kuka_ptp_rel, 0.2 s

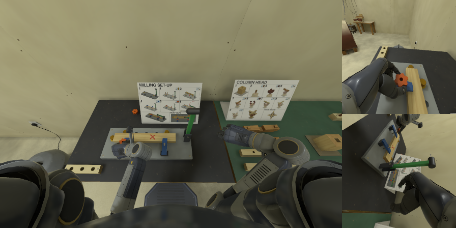R joints 56 -3 -8 130 53 -110 -108, 343 -271 202, 56 -15 -82, 26 96 0, 36, tips 15 11 124, 15 82 126, 6 43 74, -10 40 66, -21 39 59. L joints 20 -21 -33 108 -64 -82 138, 352 280 81, 60 22 -77, 33 -94 -1, 22, tips 15 -20 125, 15 -69 125, 7 -45 63, -10 -43 56, -22 -42 51. Torso joints 714. Base. Head 0 54. Camera 104 0 715, 58 0 -81, 0 -100 0

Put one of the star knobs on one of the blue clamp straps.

R: GRIP(35.7)
L: PTP_REL {A1 -0.02, A2 -0.01, A3 0.25, A4 -1.06, A5 -0.05, A6 0.67, A7 0.87}
L: GRIP(6.9)
